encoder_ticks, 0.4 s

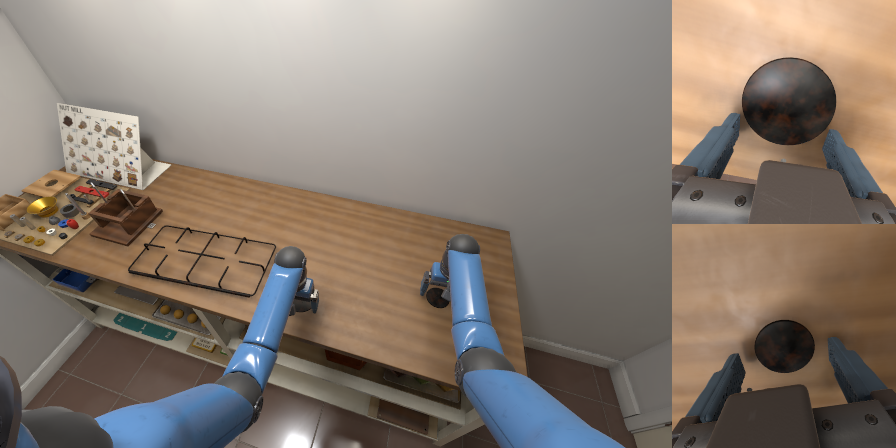R joints 5 29 60 0 -90 1, 606 -260 30, 0 0 -100, -10 -100 0, 94. L joints -6 16 79 0 -95 0, 530 169 17, 0 0 -100, -11 -99 0, 94. Torso joints 774. Base. Head 6 47. Camera 109 9 850, 67 7 -73, 11 -99 0
2104,2383,2736,2049,1025,2057,94,1979,2227,2951,2047,964,2046,94,774,0,0,2048,2118,2586

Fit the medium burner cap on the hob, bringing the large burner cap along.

2103,2387,2696,2049,1063,2058,94,1980,2246,2914,2047,983,2046,94,774,0,0,2048,2118,2586
